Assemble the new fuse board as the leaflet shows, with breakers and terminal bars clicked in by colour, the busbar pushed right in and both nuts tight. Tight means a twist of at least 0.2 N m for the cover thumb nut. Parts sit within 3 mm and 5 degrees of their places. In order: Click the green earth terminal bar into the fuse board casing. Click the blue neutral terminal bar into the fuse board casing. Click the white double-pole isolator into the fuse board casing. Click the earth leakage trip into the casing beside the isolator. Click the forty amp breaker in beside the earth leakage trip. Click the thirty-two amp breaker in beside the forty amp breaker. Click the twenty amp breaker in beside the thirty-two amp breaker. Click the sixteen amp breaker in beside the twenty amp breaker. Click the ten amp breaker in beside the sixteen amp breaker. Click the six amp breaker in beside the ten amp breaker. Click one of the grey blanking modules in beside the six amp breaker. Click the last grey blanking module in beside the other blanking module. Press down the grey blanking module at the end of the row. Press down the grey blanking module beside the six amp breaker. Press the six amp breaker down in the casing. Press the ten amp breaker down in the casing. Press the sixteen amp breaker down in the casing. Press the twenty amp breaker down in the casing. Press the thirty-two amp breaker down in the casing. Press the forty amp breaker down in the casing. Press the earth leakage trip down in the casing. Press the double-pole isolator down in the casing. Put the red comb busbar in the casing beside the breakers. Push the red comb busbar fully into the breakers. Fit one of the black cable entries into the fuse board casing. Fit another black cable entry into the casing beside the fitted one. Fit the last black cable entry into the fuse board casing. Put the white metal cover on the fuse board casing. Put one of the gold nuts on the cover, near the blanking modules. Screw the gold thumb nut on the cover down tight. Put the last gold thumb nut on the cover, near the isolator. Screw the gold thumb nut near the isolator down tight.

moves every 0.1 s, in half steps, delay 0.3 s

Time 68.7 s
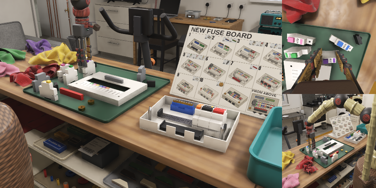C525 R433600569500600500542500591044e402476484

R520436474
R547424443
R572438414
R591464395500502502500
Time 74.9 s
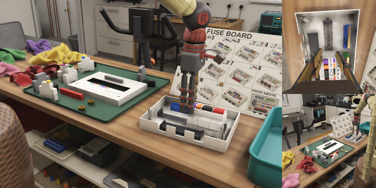C525 R542599449501600500549500587044e453476427

hold
hold
hold
hold
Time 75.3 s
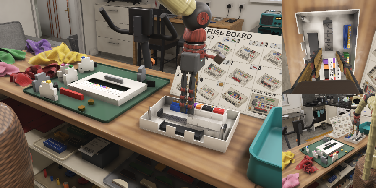C525 R542600450501600500548500588047e454476427

R496492499
R490468508500502500500
R479440522500504500504
R456432552500506500500
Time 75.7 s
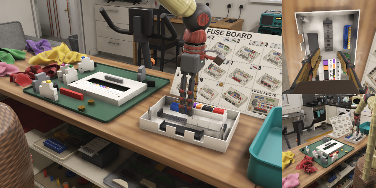C525 R542600450501600500548499588056e453476427

R429446579500506500500
R415470598498508500500
R411486605498510500500
R411498605500510502500
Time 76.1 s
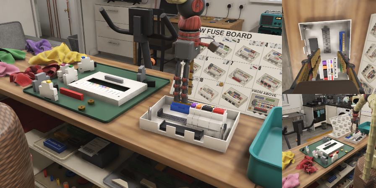C525 R534589459501600501551499586056e445469430

R414500604502510502500
R414498602502510500500
R410500603502510500500
R410498603502510502500
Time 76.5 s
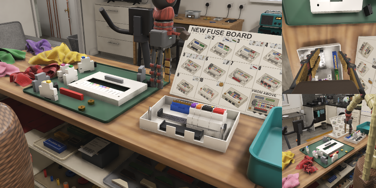C525 R514588483501600500558500582060e435464439

R412500603500510502500
R414498604500510500500
R414500604502510500500
R412498603502510502500
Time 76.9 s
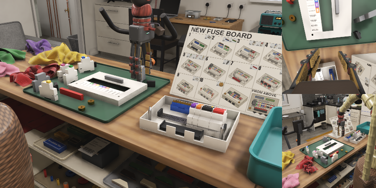C525 R498588501501600499563500578060e427463448

R414498602502510502500
R414498602502510500500
R414500602502510500500
R414500602502510500500
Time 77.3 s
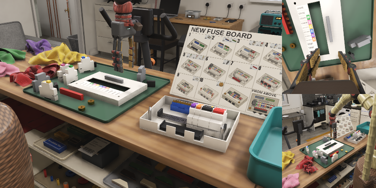C525 R480588523501600499568500573060e420463457

R416500602502510500500
R414500602502510502500
R414498602503510503500
R414498602504510501500
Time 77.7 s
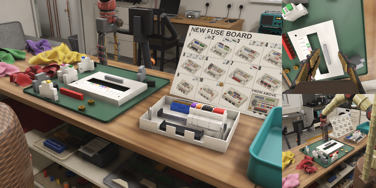C525 R463589544501600499574500568060e413467468

R414498600502510500500
R414498602502510500500
R416500600502510500500
R428500586502510500500
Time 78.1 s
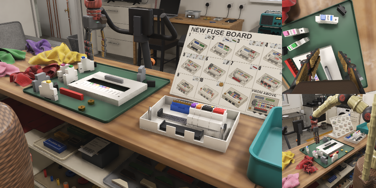C525 R445589565501600499578500562060e406472479

R445498566502508500500
R470496534
hold
hold
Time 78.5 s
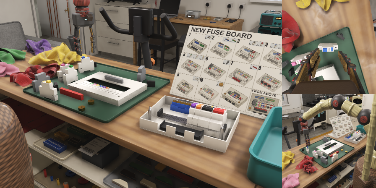C525 R430590584501600499582500557060e400480490

hold
hold
hold
hold
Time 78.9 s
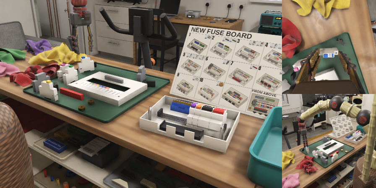C525 R428590585500600500583500556060e400481491

R501496494
R502496492
hold
hold
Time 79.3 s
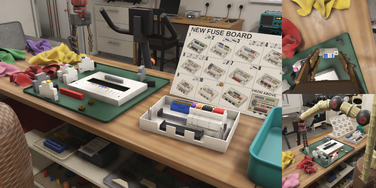C525 R428590585500600500583500557060e400481491

hold
R497520497
R495544497
R495552495
R498538498500500500470
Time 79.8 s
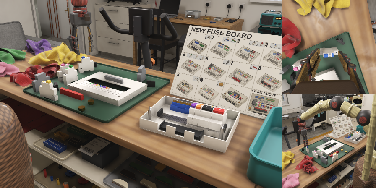C525 R429590585500600500583500556060e400481491

R498516498
hold
R499494496502500500500
hold
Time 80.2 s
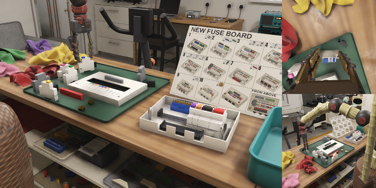C525 R428600585500600499583500556060e400485493

hold
hold
hold
hold
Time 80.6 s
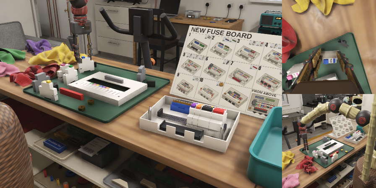C525 R428600585500600500583500556045e400485493

hold
R501492496
R507466487500498500500
R518438473
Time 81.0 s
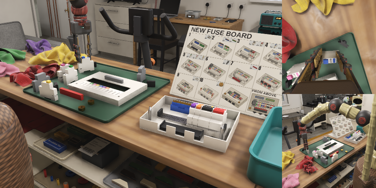C525 R428600585500600500583500556044e400485493

R544426442500494500500
R569438411500492500500
R585462394500490502500
R588478388500490500500
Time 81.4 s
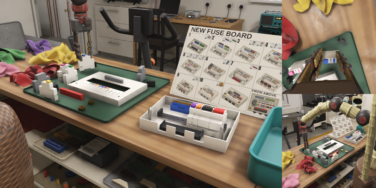C525 R430593582500600500582500557044e401478487

R588490388498488500500
R586492388498488500500
R588492388498488500500
R589492386498490500500
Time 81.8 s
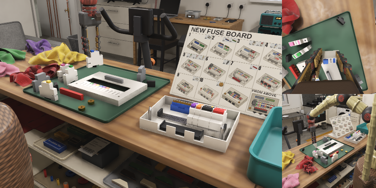C525 R447586561500600501578499563044e408468473

R591490387498490500500
R591490387498488500500
R589492386498488498500
R588492388498488498500
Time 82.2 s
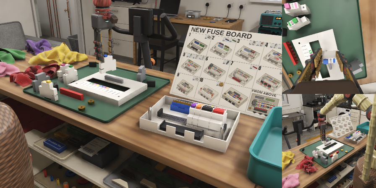C525 R466585539499600501572500569044e414463462

R588490388498490498500
R590490389498490500500
R591492387498488500500
R590492389500488500500
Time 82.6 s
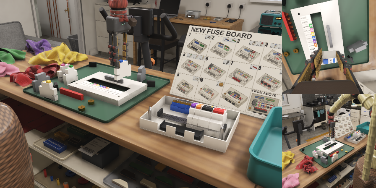C525 R484584516500600501566499575044e421460451

R590492389500488498500
R591490387498490498500
R589490386498490498500
R588492388498488500500
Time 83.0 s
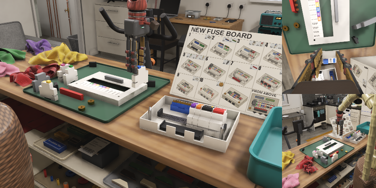C525 R502583494499600501560500580044e428461441

R590496389498488498500
R590500391498490498500
R580520399498490498500
R566540414498492498500
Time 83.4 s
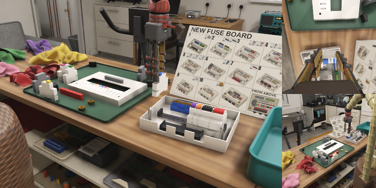C525 R520582472500600501554500584044e437463433

R540550449498494498500
R515542481
R498524500
Re517506508
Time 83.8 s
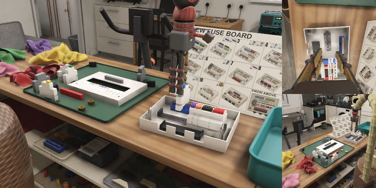C525 R537589452500600501548499588044e447470427

hold
hold
hold
R498496502
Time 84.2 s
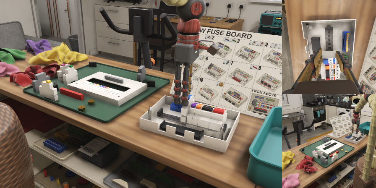C525 R537593452501600500548500588044e448471427

hold
R495494505
hold
R495494503
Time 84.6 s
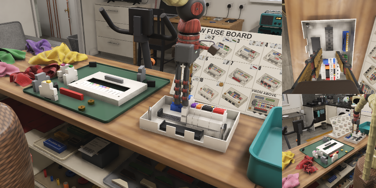C525 R537593451501600500548500588044e449471427

hold
hold
R500508500
R502518498
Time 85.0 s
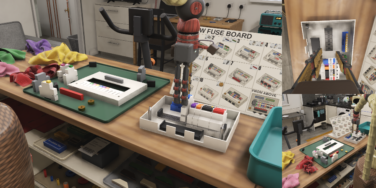C525 R537593452501600500548500588044e448471427

R500524498500502500500
R500518498
R498512498
R497506497
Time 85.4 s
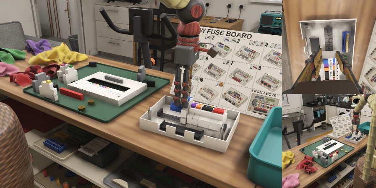C525 R538596452500600500548500588044e450473428

R496508499
R496512501
R496514501
R496520501
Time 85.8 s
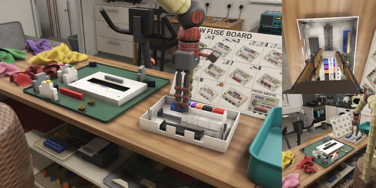C525 R538599452501600500548499588044e451474428

R496522499
R496518499
R496512499
R496504501
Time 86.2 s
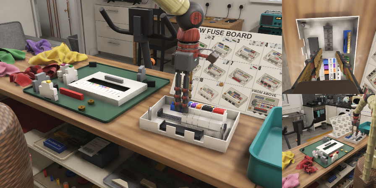C525 R538599452501600500548500587044e452474428

hold
hold
R496496499
R496492499
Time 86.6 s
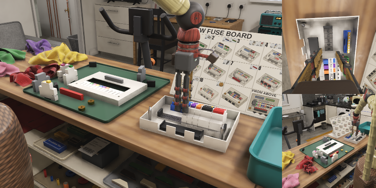C525 R538599452501600500548500587044e451474428

R496490501
hold
hold
R496496501
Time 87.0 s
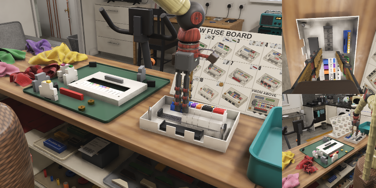C525 R538599452501600500548500587044e451474428

R496502501500500500512
hold
hold
hold
hold
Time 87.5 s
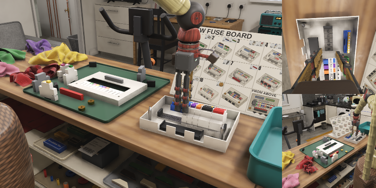C525 R538599452501600500548500587044e451474428

hold
R494494499500500500504
R476476505500506500500
R451458516500514500500
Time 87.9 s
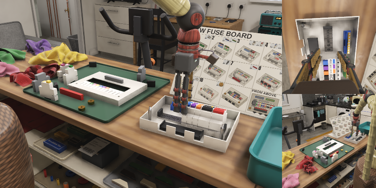C525 R538600452501600500548500587056e451474428

R415454530500528498500
R385468540500538500500
R369482545500542500500
R369490547500544502500
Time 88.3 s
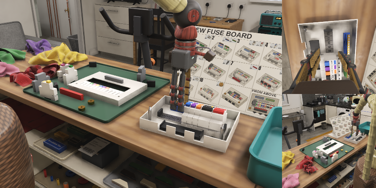C525 R532595454501600500554499584060e444467428

R371494545500544502500
R371494545502544502500
R369494545502544502500
R369494545500544502500
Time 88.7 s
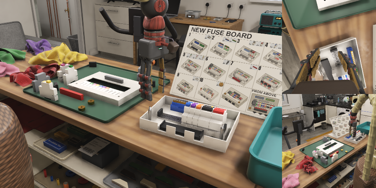C525 R503592464502600500579499561060e427457430

R369494545500544502500
R369494545502544502500
R369494545502544502500
R369494545501544504500
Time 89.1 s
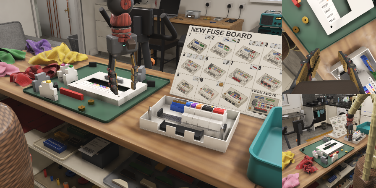C525 R477591473502600500594498534060e411451431

R371494545501544504500
R372494543502546502500
R372494543502546502500
R372494543502544502500
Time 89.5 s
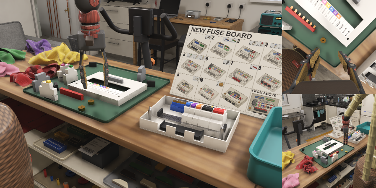C525 R453591481502600500600498507060e397447430

R371492545501544504500
R374494544501542504500
R391494537502538502500
R414496528502530502500
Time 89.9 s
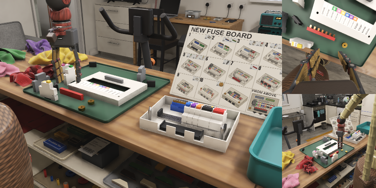C525 R427590490502600500597498476060e387445429

R451496516
R483496504501506504500
hold
R500496498
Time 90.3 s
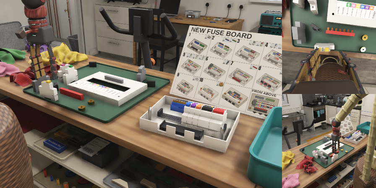C525 R407590497502600499588498453060e382445430

hold
hold
hold
R501498494
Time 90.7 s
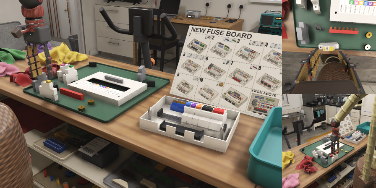C525 R406590498500600500588500452060e382445430

hold
hold
hold
R498520498
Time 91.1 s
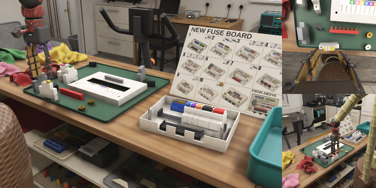C525 R406590498500600500588500452060e382445430

R497544497
R497552497
R498540498502498500470
R499520496
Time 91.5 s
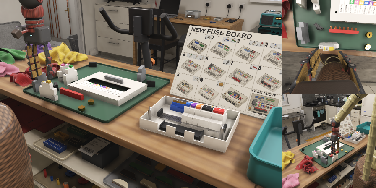C525 R406592497500600500588500452060e383446433

hold
hold
hold
hold
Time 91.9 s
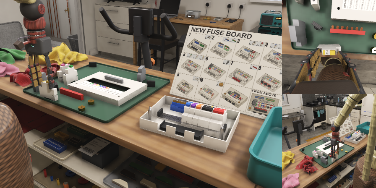C525 R406600498500600500588500453060e385448437

hold
hold
hold
hold
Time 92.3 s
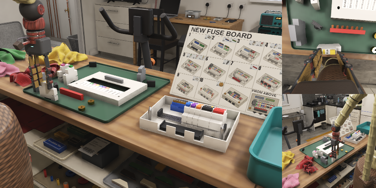C525 R406600497500600500588500453045e385448437

R500492498
R507466495500504500500
R520434492500508500500
R552418479500518500500
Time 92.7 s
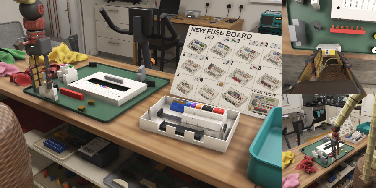C525 R406600497500600500588500453044e384448437

R585422466500530500500
R614448458498540500500
R628472457498546498500
R631488453497548497500
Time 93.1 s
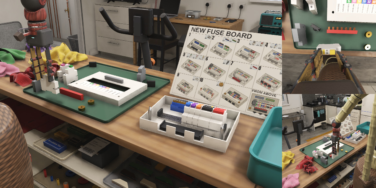C525 R412588495499600501584501445044e383444426

R631490453498548498500
R632490451499546496500
R632490449499546496500
R632490449498548498500
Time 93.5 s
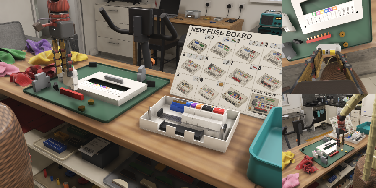C525 R438583487499600501563501422044e391444426

R632492451498548498500
R632492451498548498500
R634490452499546496500
R632490451498546498500
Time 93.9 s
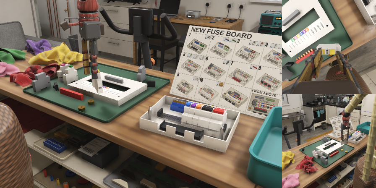C525 R465581477499600501534501406044e403447428

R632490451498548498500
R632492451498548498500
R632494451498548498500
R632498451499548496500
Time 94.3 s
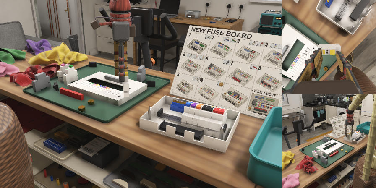C525 R491580468499600501502501400044e418451428

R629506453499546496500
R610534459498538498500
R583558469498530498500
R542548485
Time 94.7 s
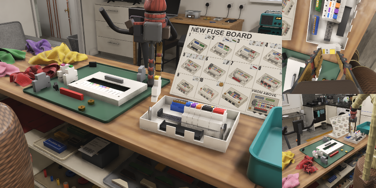C525 R521580458499600501465501406030e435459427

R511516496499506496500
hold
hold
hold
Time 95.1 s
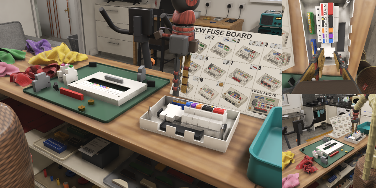C525 R533588454499600500453500412030e445467428

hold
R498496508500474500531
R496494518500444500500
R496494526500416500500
